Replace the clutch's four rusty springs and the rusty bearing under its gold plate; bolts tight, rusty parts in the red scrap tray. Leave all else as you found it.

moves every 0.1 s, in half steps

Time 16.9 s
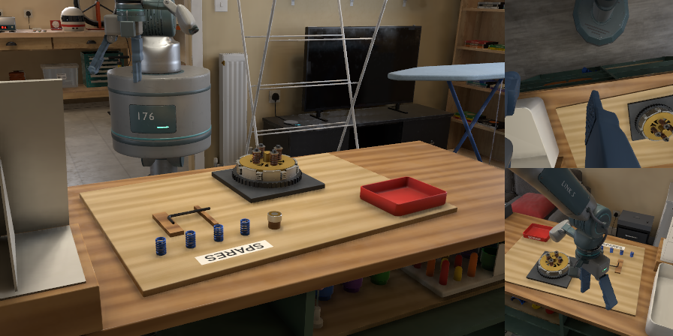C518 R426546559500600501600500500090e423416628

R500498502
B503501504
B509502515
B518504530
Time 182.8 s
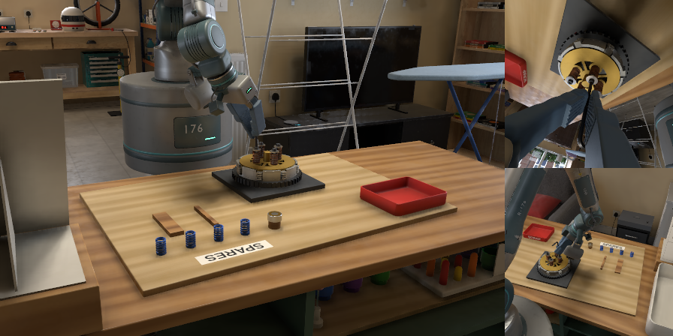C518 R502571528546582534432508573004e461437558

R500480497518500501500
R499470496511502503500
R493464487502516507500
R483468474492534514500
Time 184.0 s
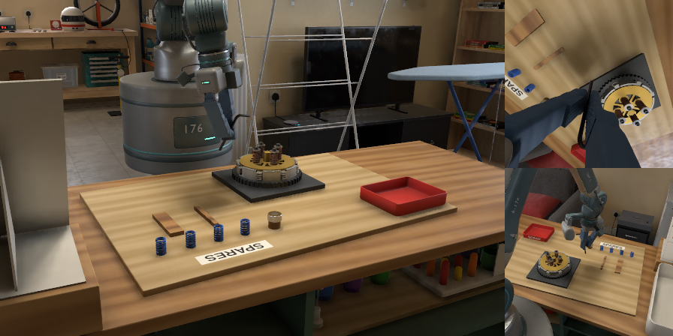C518 R485568502514599502539493592004e461433563

R457512449524578531500
R458510448528580528500
R458510449532582523500
R459510453536582517500
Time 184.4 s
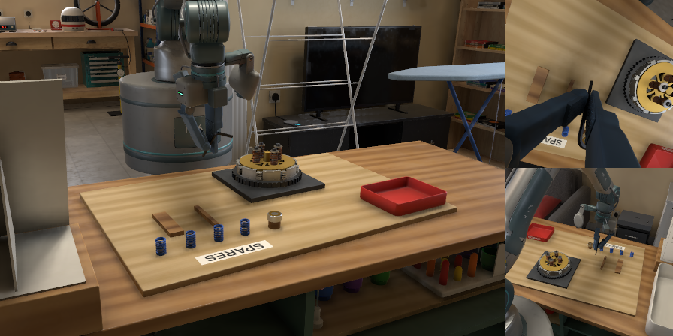C518 R476571491500598521585490551004e462446549

R467514459537582510500
R475520464539580502500
R483530472538580496500
R493540481538582489500
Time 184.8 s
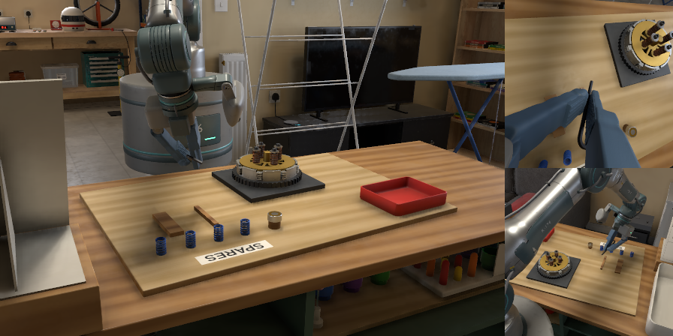C518 R470576482516588545599487489004e453468534

R502552490534582484500
R508562497531580477500
R512566498526578474500
R513564499520576471500
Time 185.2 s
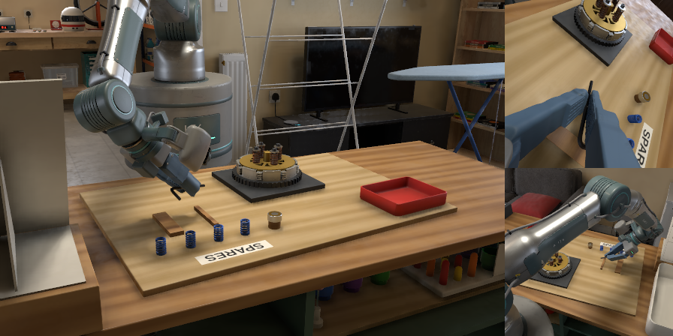C518 R470589480556571543572484433004e439485528

R509550499515558478500
R504532499506532488500
R503520500502514496500
R503518503499504499500
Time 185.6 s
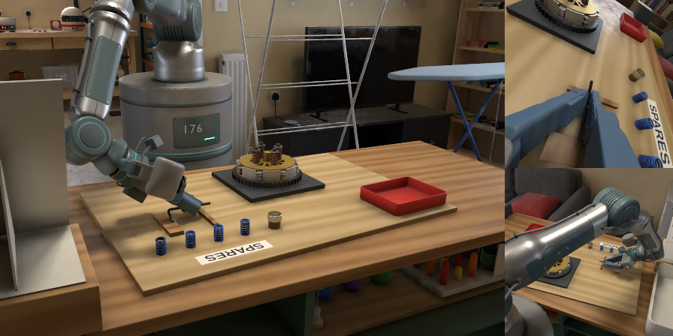C518 R471597479574561529548483414004e433490528

R503512503
R501504501
hold
hold
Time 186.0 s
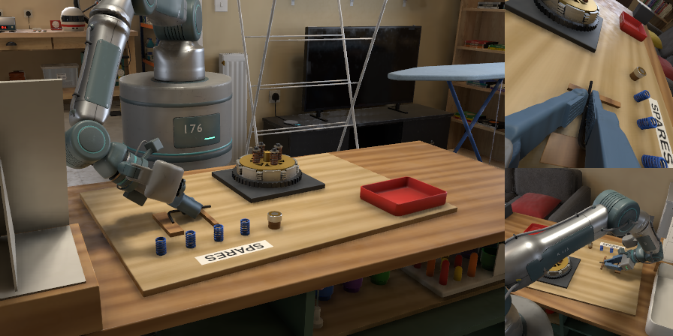C518 R471598479574560529548482414004e433492527

R501504501501500501510
R501504501500500500508
hold
hold
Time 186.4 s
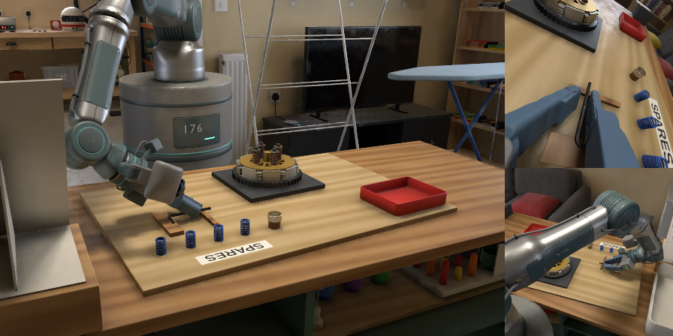C518 R471598479575560529547482414014e432492527

hold
R501502501
R503500500
hold
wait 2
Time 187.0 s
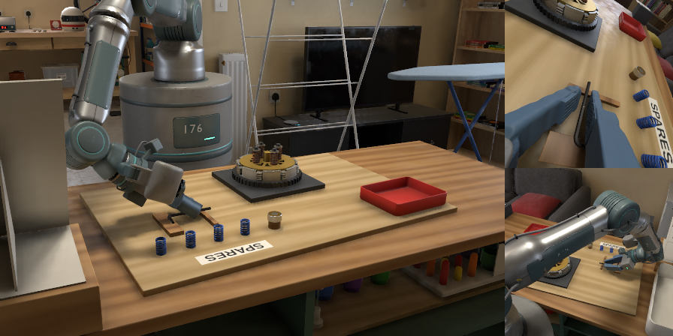C518 R471598479575560529547483414014e432492527

R503476503
R508454509498496504515
R524442532494478514500
R544448558487458528500
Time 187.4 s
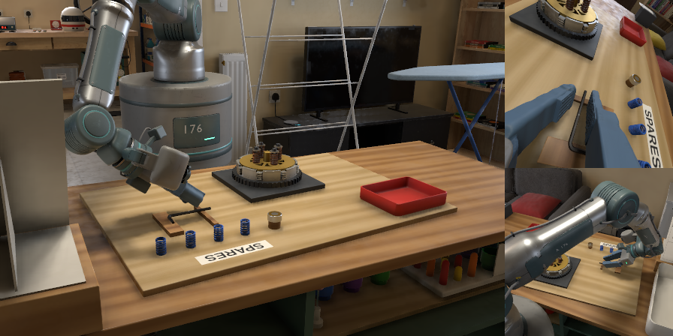C518 R474591482570564533554483417029e436483529

R562450573480442535500
R569448583472432539500
R571448585468428538500
R573448585463426533500
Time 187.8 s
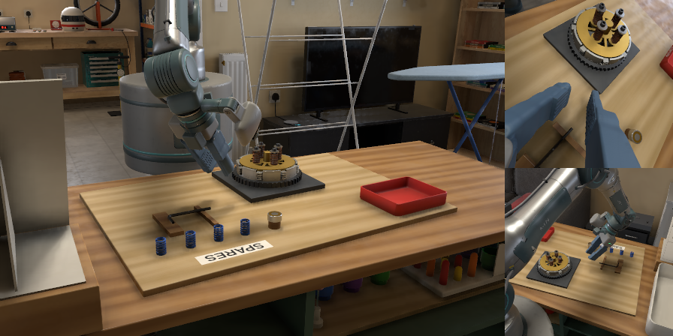C518 R488581498531585542588490454029e458459540

R576454583458426528500
R579464581454426521500
R582482580454430514500
R578498575456436505500
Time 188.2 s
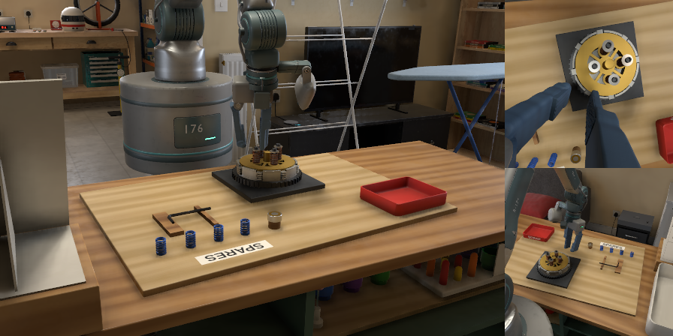C518 R505574515498599517600501509029e478439562

R561502558468450501500
R539502537480468498500
R516502515490486497500
R502498505
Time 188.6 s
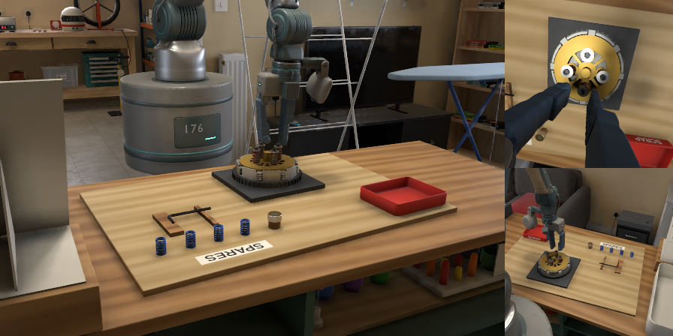C518 R515575524495600498594505535029e485434572

hold
hold
hold
hold
R498498499
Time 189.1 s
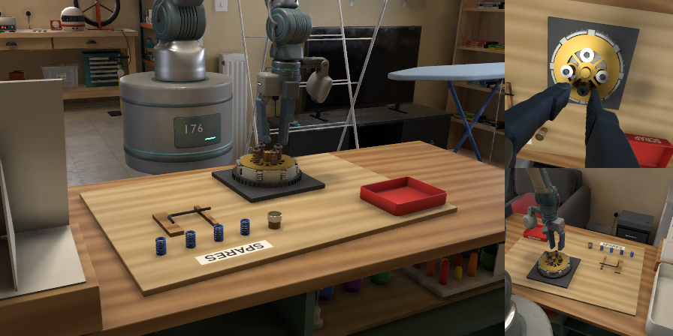C518 R515575524496600498594505534029e485434572

R496500499
hold
hold
R499496502
hold
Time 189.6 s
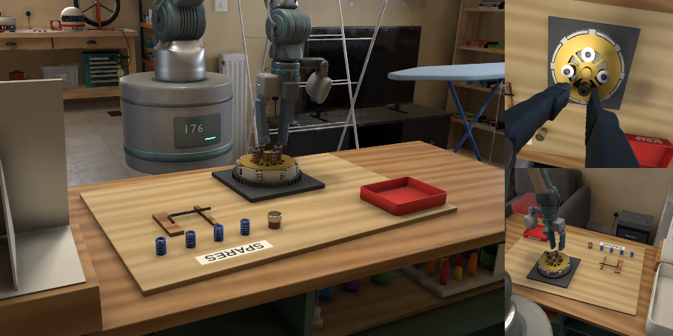C518 R515575524496600498594505534029e485434572

R499508502
R499528502
R499542502
R499544502499500502500
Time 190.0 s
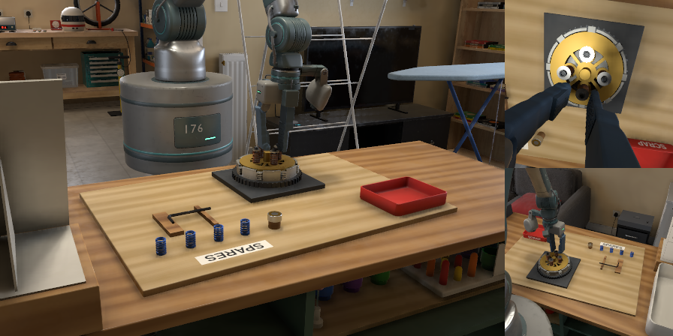C518 R515581524495600498594505534029e487437569

R497536501
R496524501
R494512500
hold
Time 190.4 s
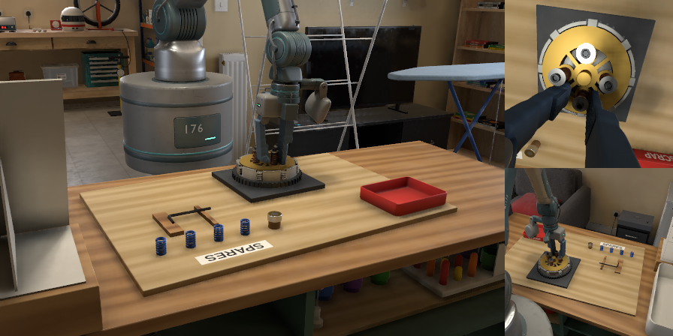C518 R514587524495600498594506534029e489441566

hold
R499496502500500500471
hold
hold
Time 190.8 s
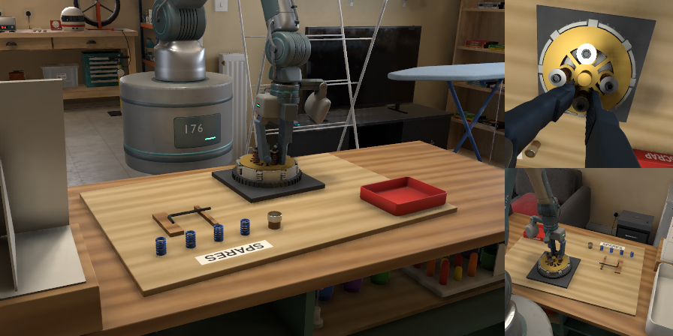C518 R514587524494600498594506534017e489441566

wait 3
R502498501
hold
hold
R502496501
R502494501501496498500
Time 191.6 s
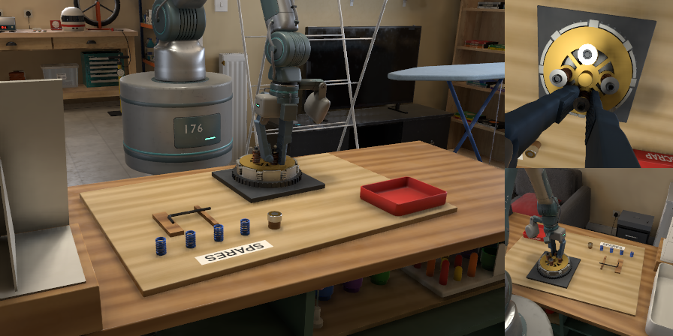C518 R514587524494600498594506534017e489441566

R501492503500486500500
R501492503498474499500
R500492504498468499500
R500492504500468500500
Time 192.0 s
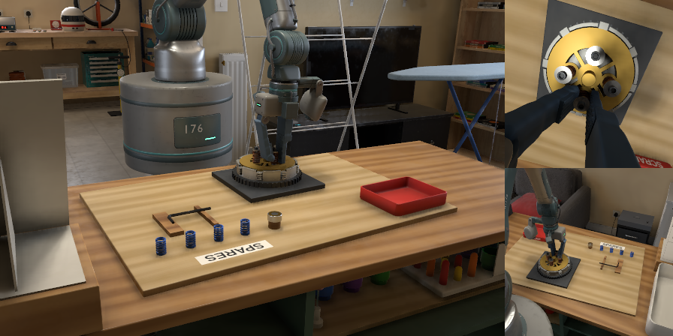C518 R514586524496600497587505549017e488440567

R502492505502474501500
R502494504500480500500
hold
R502496501500496500500
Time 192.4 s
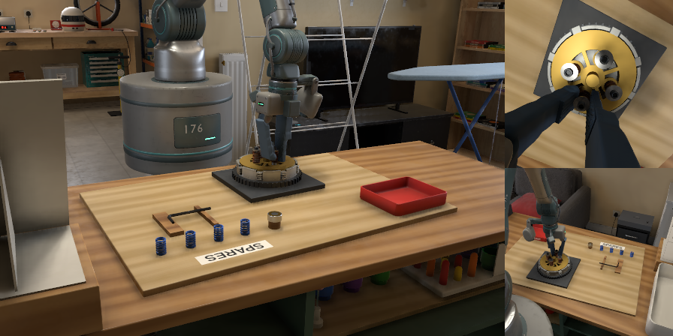C518 R514586524496600497579505561017e488439568

hold
hold
R500474503
R503452502
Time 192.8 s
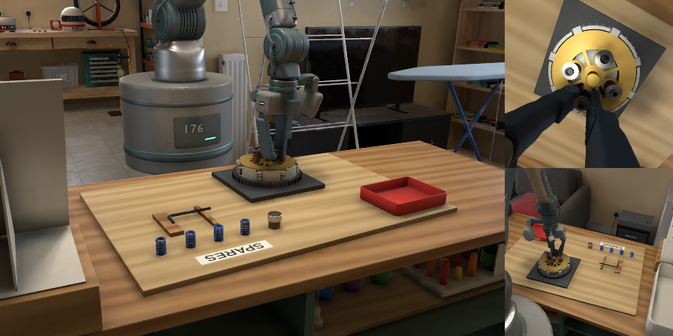C518 R514584524496600497579505562017e487438568

R512442501500494500500
R525448497500484500500
R558466488500462500500
R591488481501442498500
